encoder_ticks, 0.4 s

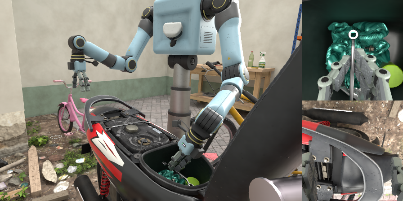R joints 29 0 87 0 -115 0, 515 -241 873, 0 0 -100, 0 -100 0, 104. L joints 11 21 63 52 -73 64, 430 320 660, 13 -47 -88, -98 9 -19, 6. Torso joints 483. Camera 946 731 1057, -68 -70 -22, -72 69 3
2383,2048,3036,2048,741,2048,104,2172,2288,2763,2637,1215,2774,6,483

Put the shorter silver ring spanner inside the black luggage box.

2383,2048,3036,2048,741,2048,104,2264,2237,2525,2626,1321,2648,0,483
